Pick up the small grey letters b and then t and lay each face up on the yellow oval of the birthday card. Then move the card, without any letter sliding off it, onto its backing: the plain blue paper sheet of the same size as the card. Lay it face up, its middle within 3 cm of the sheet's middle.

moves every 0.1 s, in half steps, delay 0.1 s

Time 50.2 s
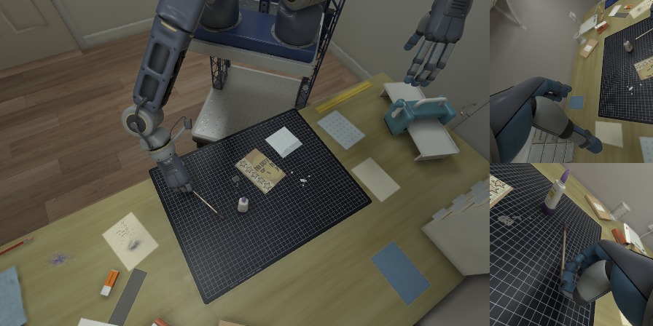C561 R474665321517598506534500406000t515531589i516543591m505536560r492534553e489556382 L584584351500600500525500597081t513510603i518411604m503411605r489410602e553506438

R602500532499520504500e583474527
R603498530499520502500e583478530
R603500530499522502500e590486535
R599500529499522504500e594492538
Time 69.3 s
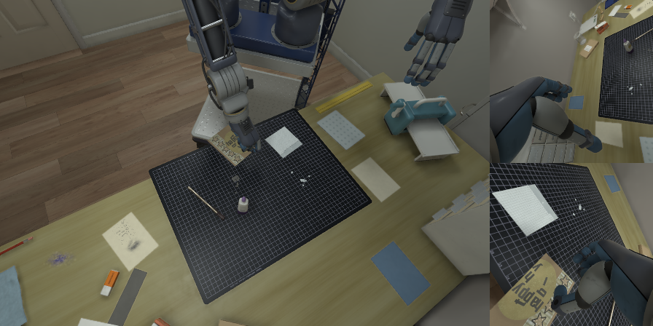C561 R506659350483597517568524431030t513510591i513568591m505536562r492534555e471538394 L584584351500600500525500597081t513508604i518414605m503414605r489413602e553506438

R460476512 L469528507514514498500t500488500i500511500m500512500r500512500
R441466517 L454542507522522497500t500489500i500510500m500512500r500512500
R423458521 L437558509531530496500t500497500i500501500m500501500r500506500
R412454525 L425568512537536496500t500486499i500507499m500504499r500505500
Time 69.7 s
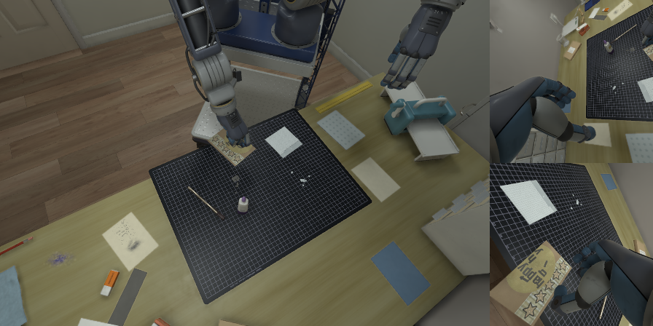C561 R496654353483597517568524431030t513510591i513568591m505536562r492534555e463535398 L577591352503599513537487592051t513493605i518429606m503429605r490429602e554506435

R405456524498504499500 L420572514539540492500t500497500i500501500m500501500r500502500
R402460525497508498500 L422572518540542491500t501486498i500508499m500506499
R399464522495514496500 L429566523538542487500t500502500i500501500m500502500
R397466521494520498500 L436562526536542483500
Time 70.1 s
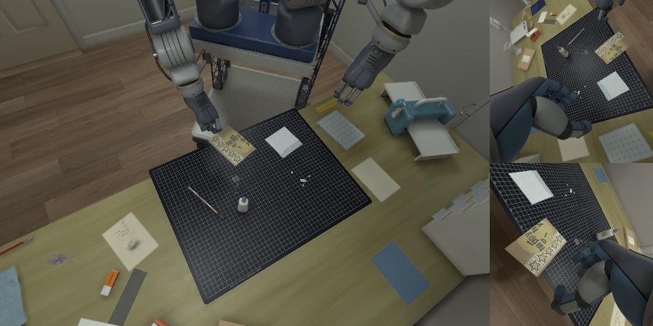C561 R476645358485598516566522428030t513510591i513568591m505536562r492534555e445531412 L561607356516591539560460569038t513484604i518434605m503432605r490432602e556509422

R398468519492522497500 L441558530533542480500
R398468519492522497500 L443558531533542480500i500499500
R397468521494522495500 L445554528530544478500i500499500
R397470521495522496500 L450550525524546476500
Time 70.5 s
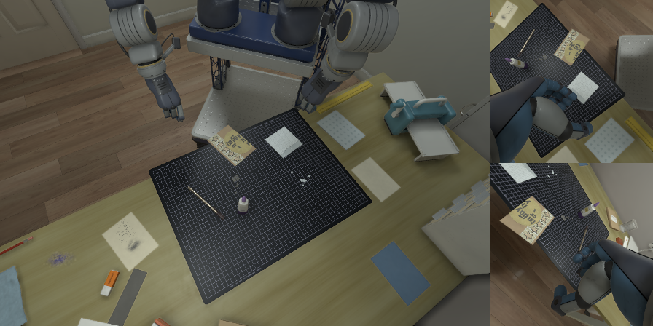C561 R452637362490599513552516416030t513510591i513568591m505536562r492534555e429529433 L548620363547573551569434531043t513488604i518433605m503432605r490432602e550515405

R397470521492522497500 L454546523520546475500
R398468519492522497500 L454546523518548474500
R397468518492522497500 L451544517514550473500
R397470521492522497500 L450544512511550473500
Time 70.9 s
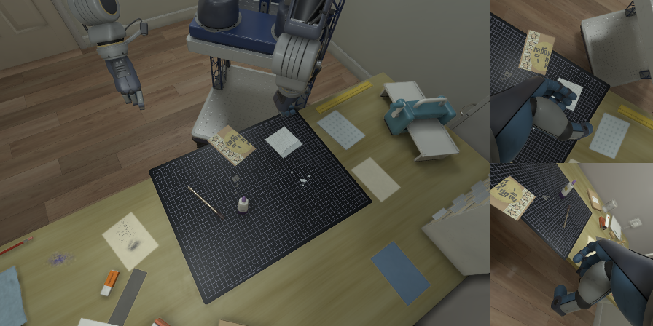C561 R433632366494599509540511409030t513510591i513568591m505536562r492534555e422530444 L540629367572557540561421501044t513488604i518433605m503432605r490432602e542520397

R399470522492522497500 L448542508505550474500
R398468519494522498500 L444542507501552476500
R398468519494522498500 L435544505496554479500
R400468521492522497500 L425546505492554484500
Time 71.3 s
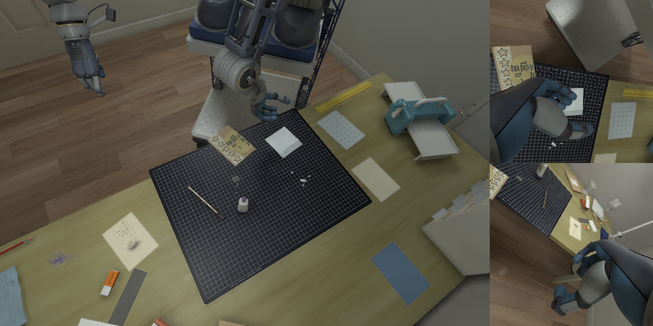C561 R408625370498600504523505403030t513510591i513568591m505536562r492534555e416534460 L527639367592538505538410477044t513488604i518433605m503432605r490432602e521530389

R411472519492520497500 L419546506487556487500
R426476516494516498500e482520529 L413546508485556490500
R449482511496510499500 L404546516482554496500
R468490508498506499500 L396546523482552504500
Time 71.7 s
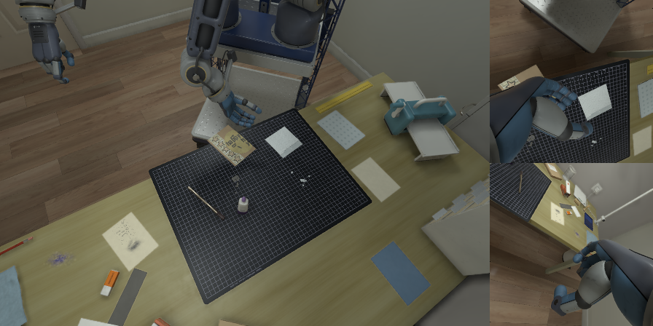C561 R393620373500600500512500401030t513510591i513568591m505536562r492534555e413537466 L511647367590530469523406474044t513488604i518433605m503432605r490432602e506536392

R486494505 L398544529483548509500
R496496502500502500500 L407540528484542510500
R502498501 L429540523487532507500
L453542514492520504500
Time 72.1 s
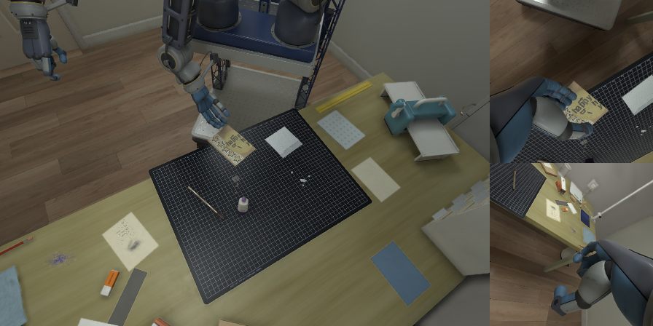C561 R390619374500600500509500400030t513510591i513568591m505536562r492534555e412538467 L488658372572528436520404480044t513488604i518433605m503432605r490432602e486545404

L478548508496510502500
L492548504499504502500
L499540502
L502526501
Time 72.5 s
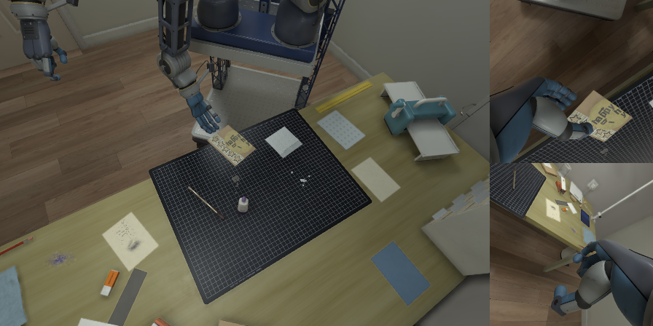C561 R390620374500600500509500400030t513510591i513568591m505536562r492534555e412538467 L484668372568528432519404480044t513488604i518433605m503432605r490432602e479553404

L502512501
hold
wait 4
R503496500 L504498501
hold
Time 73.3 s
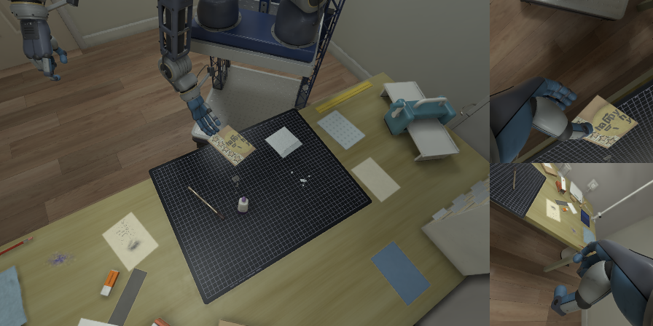C561 R390620374500600500509500400030t513510591i513568591m505536562r492534555e412538467 L484670372568528432520404480044t513488604i518433605m503432605r490432602e479554404

L502496501
hold
hold
Lt500494500i500506500m500506500r500506500
Lt499484501i500508501m500508501r500508500
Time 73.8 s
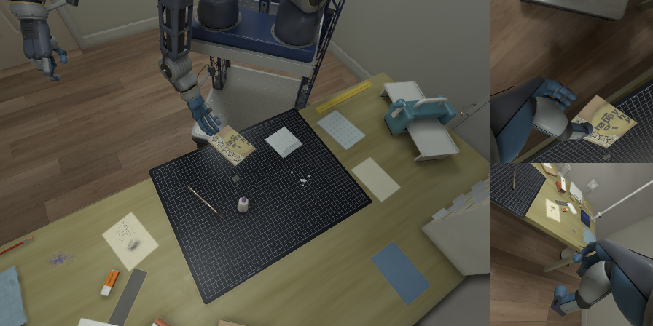C561 R390619373500600500509500400030t513510591i513568591m505536562r492534555e412538467 L484669372568528432520404480043t513488604i518433605m503432605r490432602e479554404

Lm500508501
Lt500485500i500508500m500505500
hold
hold
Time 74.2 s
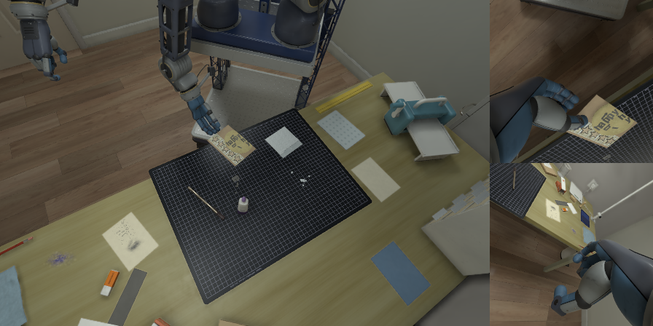C561 R390619373500600500509500400030t513510591i513568591m505536562r492534555e412538467 L484669372568528432520404480020t512473605i518441606m503440606r490439602e479554404

hold
hold
hold
L505500497t500501500
L509502492
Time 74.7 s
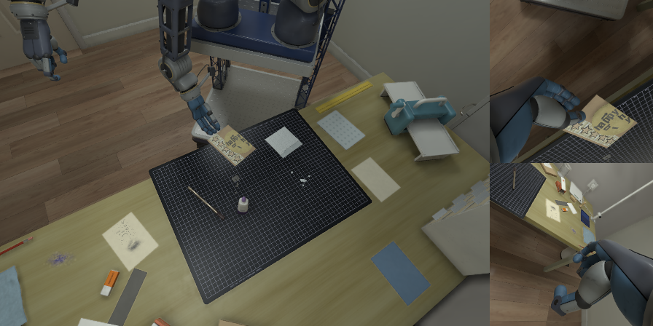C561 R390619373500600500509500400030t513510591i513568591m505536562r492534555e412538467 L484669372568528432520404480013t512468605i518445606m504441605r490440602e479554404

L515502487
L521500483
L519496482t500499500
L517494485
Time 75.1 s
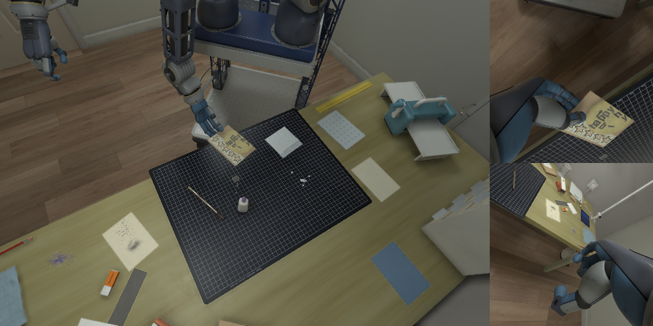C561 R390619373500600500509500400030t513510591i513568591m505536562r492534555e412538467 L488670369568528432520404480014t512469605i518445606m504441605r490440602e480554402

L512494491
L505492497t500501500
Lt500501500
hold
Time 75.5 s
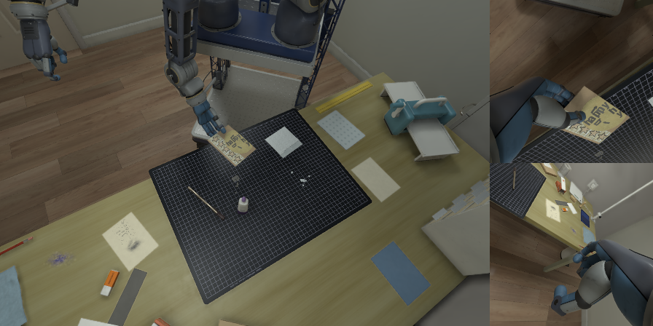C561 R390619373500600500509500400030t513510591i513568591m505536562r492534555e412538467 L489669367568528433520404480013t512469605i518445606m504441605r490440602e481553402

hold
Lt501496499
L502498501
Lt501496499
Lt501496499
Lt501496499
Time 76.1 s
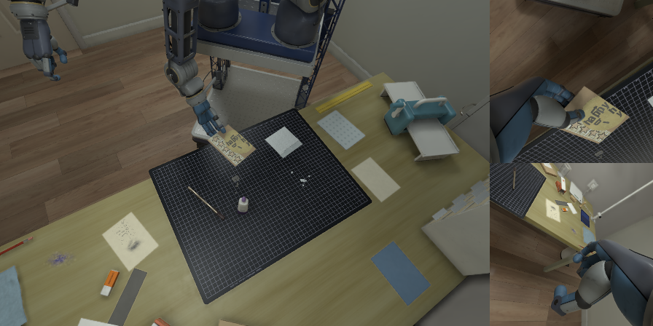C561 R390619373500600500509500400030t513510591i513568591m505536562r492534555e412538467 L489669367568528432520404480010t513466604i518445606m504441605r490440602e481553402

Lt501496499
Lt501496499
Lt501496498
Lt501496498
Lt501496498
Lt501496498
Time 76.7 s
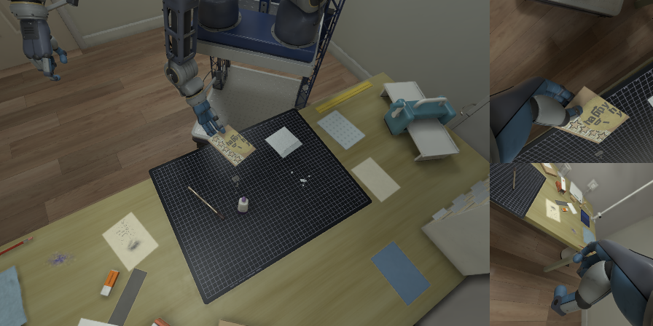C561 R390619373500600500509500400030t513510591i513568591m505536562r492534555e412538467 L489669367568528432520404480002t515458601i518445606m504441605r490440602e481553402

Lt501496498
Lt501496498
Lt501496498
L502496501t500496498i500499500
L502494501t500496498
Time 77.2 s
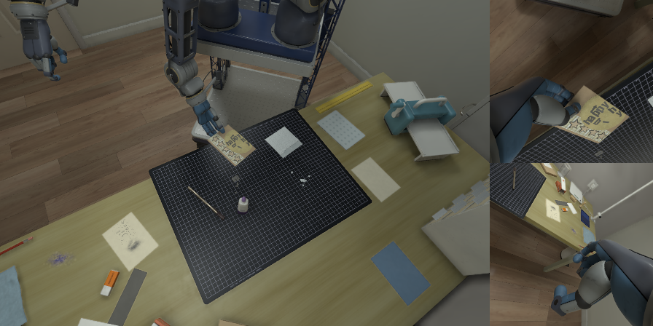C561 R390619373500600500509500400030t513510591i513568591m505536562r492534555e412538467 L489669367568528432520404480000t516454599i518444606m504441605r490440602e481553402

Lt500496498
L502496501i500501500
L502494501t501496498i500502500
hold
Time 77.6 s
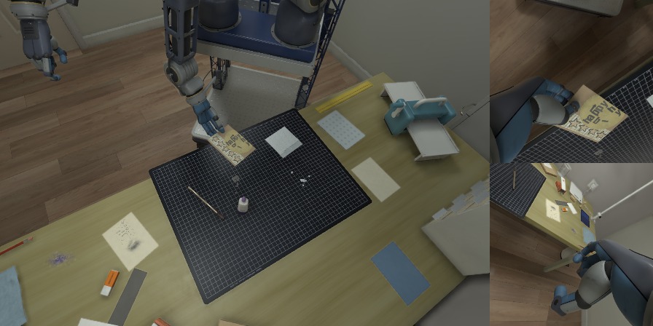C561 R390619373500600500509500400030t513510591i513568591m505536562r492534555e412538467 L489668367568528432520404480000t515452598i518442606m504441605r490440602e482552402

L502494501t501497498
L502492501
L500490500
L500490500
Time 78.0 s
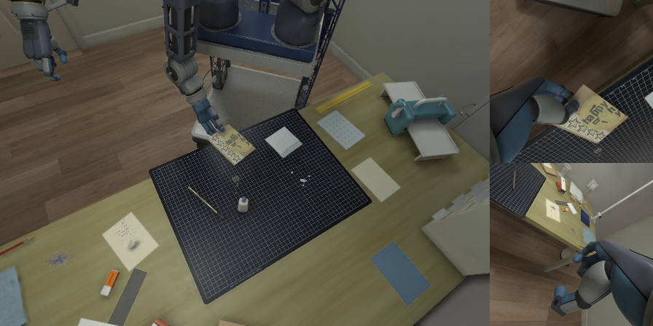C561 R390619373500600500509500400030t513510591i513568591m505536562r492534555e412538467 L489667367568528432520404480000t516451598i518442606m504441605r490440602e482551402

L502488501
L502486501
L502484501
L502484501
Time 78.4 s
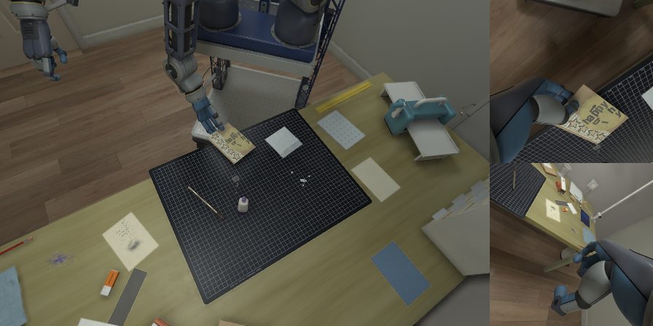C561 R390619373500600500509500400030t513510591i513568591m505536562r492534555e412538467 L489665367568528432520404480000t516451598i518442606m504441605r490440602e483549402

L502486501
L502488501
L502492501
L502494501
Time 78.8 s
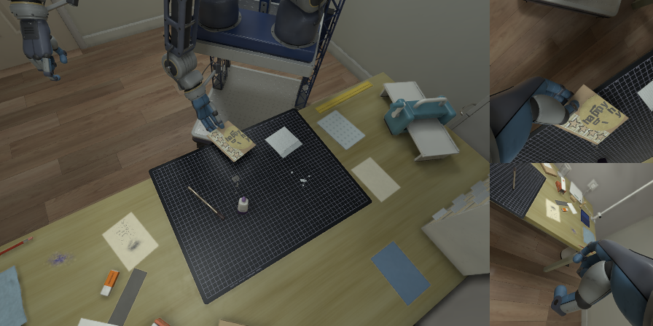C561 R390619373500600500509500400030t513510591i513568591m505536562r492534555e412538467 L489662367568528432520404480000t516451598i518442606m504441605r490440602e485547403

hold
hold
hold
L503496500
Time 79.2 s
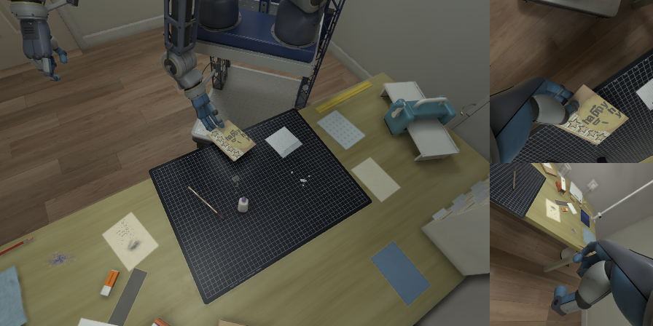C561 R390619373500600500509500400030t513510591i513568591m505536562r492534555e412538467 L489662367568528432520404480000t516451598i518442606m504441605r490440602e485547403

L504494498
L507488495502500501500
L509482492503500502500
L510478490
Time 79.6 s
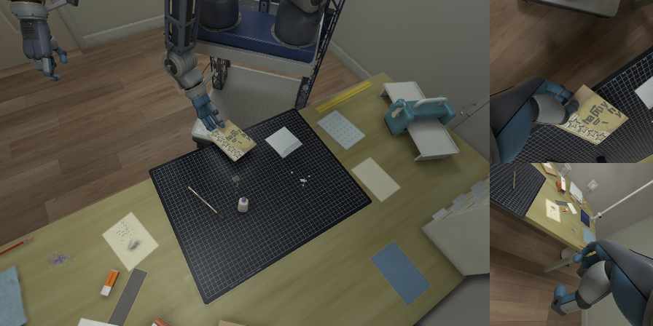C561 R390619373500600500509500400030t513510591i513568591m505536562r492534555e412538467 L490661367568528433520404480000t516451598i518442606m504441605r490440602e486546402

L512480491503500500500
L512486491503500500500
L511492493
L515498491
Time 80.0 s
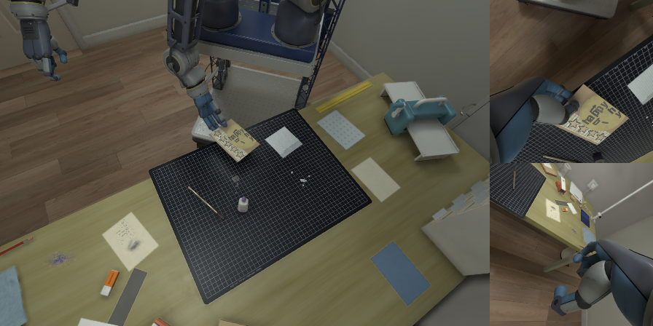C561 R390619373500600500509500400030t513510591i513568591m505536562r492534555e412538467 L492657364568530433521405478000t516451598i518442606m504441605r490440602e490542401

L522498484
L530498478
L537496473
L546496467
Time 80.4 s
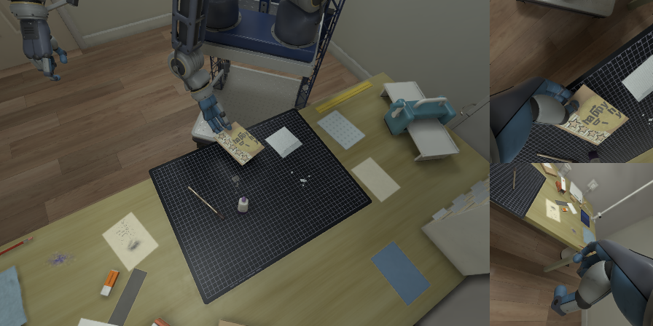C561 R390619373500600500509500400030t513510591i513568591m505536562r492534555e412538467 L496657361568530433521405477000t516451598i518442606m504441605r490440602e491542400

L552496462
L561496454
L566496448
L572498447500502500500
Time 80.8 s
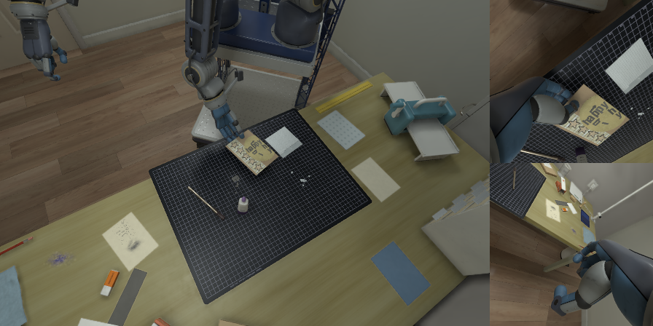C561 R390619373500600500509500400030t513510591i513568591m505536562r492534555e412538467 L509656351568530433521405478000t516451598i518442606m504441605r490440602e498540394

L573498446
L574496444500502500500
L576496442499502502500
L576498442499504502500
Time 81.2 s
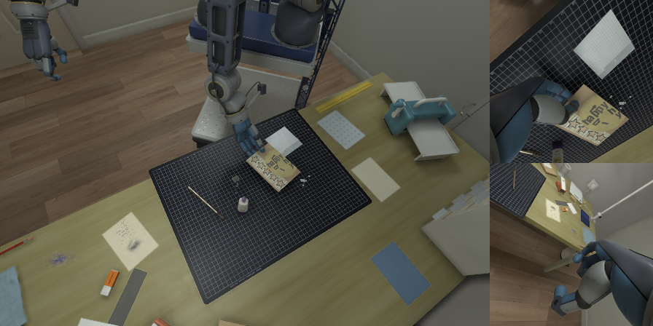C561 R390619373500600500509500400030t513510591i513568591m505536562r492534555e412538467 L524656339567530433520405477000t516451598i518442606m504441605r490440602e505540388

L576498442500506500500
L576498442500506500500
L576498442500506500500
L574500444
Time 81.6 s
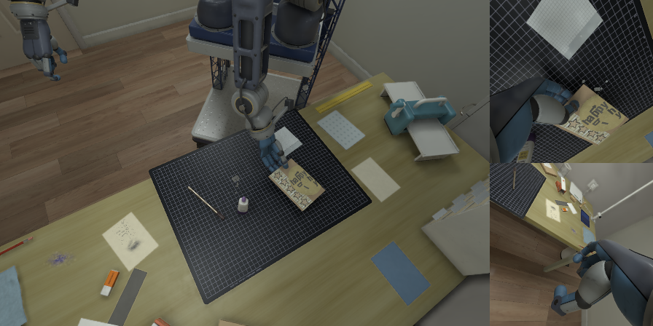C561 R390619373500600500509500400030t513510591i513568591m505536562r492534555e412538467 L538656328565531430520405477000t516451598i518442606m504441605r490440602e511542383

L574500444498506499500
L574500444498506499500
L574500444500506500500
L574498441500506500500
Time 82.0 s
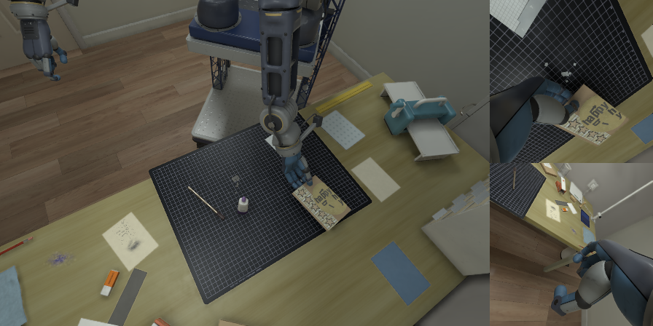C561 R390619373500600500509500400030t513510591i513568591m505536562r492534555e412538467 L556656314562530428518405476000t516451598i518442606m504441605r490440602e521546375

L574498441499506502500
L574498444499506502500
L573498446500506500500
L559500454
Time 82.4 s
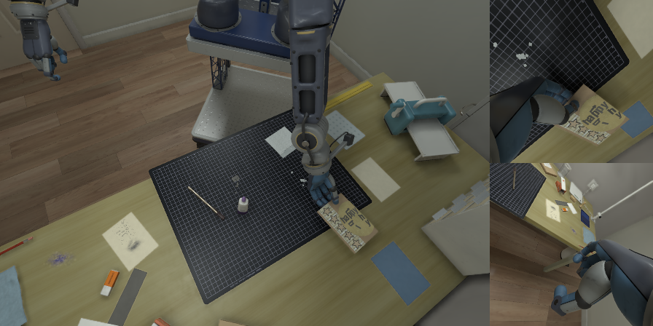C561 R390619373500600500509500400030t513510591i513568591m505536562r492534555e412538467 L571656302559531425518405475000t516451598i518442606m504441605r490440602e529551369

L543500465500504500500
L536498470e545510487
L541498471500502500500e594496487
L554496461500504500500e618498488
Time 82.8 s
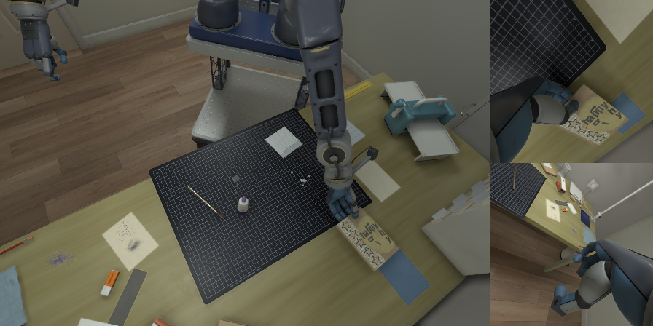C561 R390619373500600500510500400030t513510591i513568591m505536562r492534555e413538467 L580657295557531424517405475000t516451598i518442606m504441605r490440602e531555367

L563496452e617512490
L561498454500506500500e605522493
L556498458500506500500e589526496
L547498463
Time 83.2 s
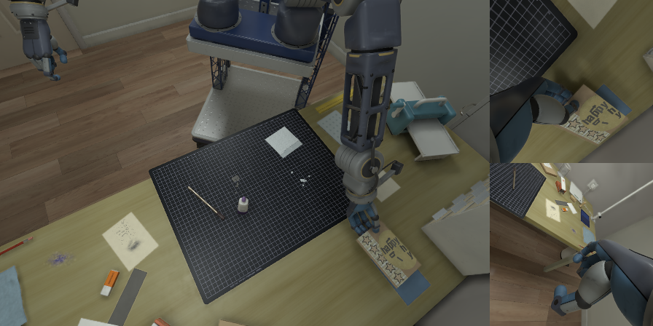C561 R390619373500600500509500400030t513510591i513568591m505536562r492534555e412538467 L592657285555531422517405474000t516451598i518442606m504441605r490440602e555556365

L539500470500504500500
L531498476
L526498483
L517498488498502499500
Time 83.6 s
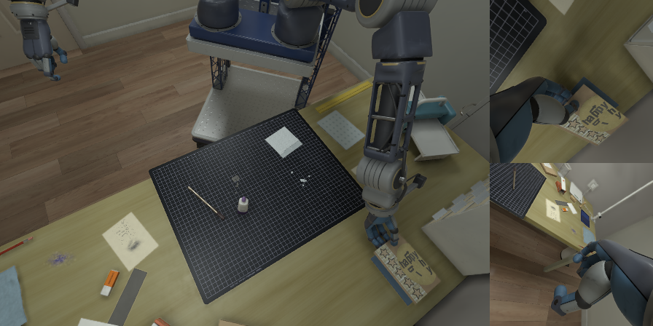C561 R390619373500600500509500400030t513510591i513568591m505536562r492534555e412538467 L600657278553531421516405473000t516451598i518442606m504441605r490440602e568562365

L511498493
L504496498
hold
L502498501
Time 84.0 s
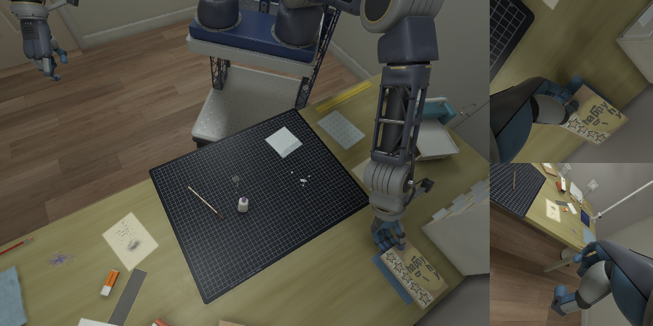C561 R390619373500600500509500400030t513510591i513568591m505536562r492534555e412538467 L603657276553530421515405474000t516451598i518442606m504441605r490440602e571564365

hold
hold
L499498502502500501500
L499500502503500502500
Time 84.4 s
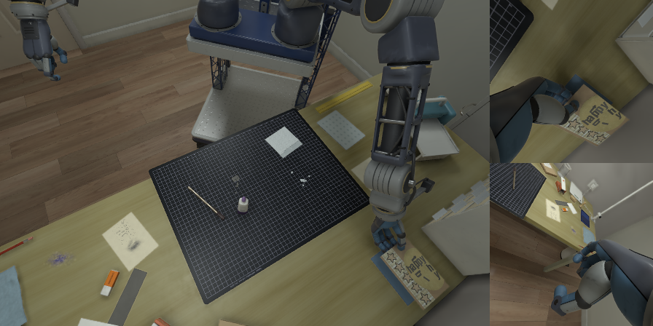C561 R390619373500600500509500400030t513510591i513568591m505536562r492534555e412538467 L603657276553530421515405474000t516451598i518442606m504441605r490440602e571564365

L502504501505500504500
L502508501506500505500
L500510500509500507500
L500510500512498507500
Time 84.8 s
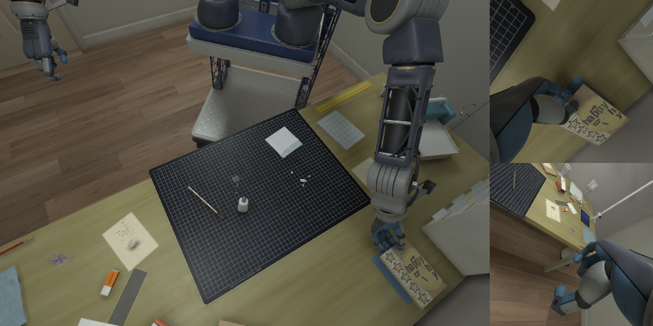C561 R390619373500600500509500400030t513510591i513568591m505536562r492534555e412538467 L603658276552534422518406470000t516451598i518442606m504441605r490440602e575565365

L503512500514498508500
L500514500514500508500
L502510501511500509500
L499506502508500506500
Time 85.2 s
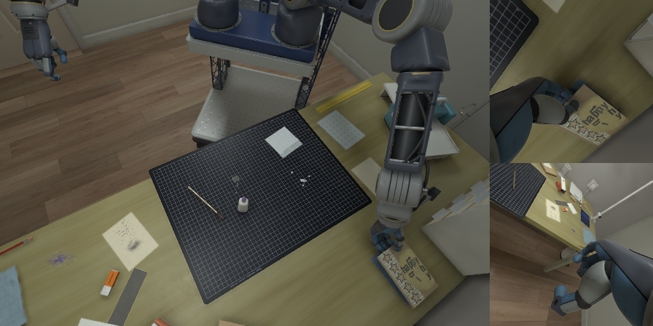C561 R390619373500600500509500400030t513510591i513568591m505536562r492534555e412538467 L603662276550546427524411460000t516451598i518442606m504441605r490440602e581572366

L502504501506500505500
L500502500
hold
hold
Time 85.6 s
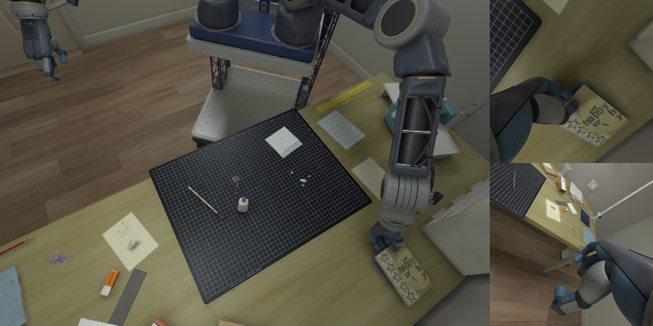C561 R390619373500600500509500400030t513510591i513568591m505536562r492534555e412538467 L603663276549550428527414457000t516451598i518442606m504441605r490440602e583574365

Lt499504502i500499500m500499500r500499500
Lt501504502
Lt502503502
Lt502503502i500499500m500499500r500499500
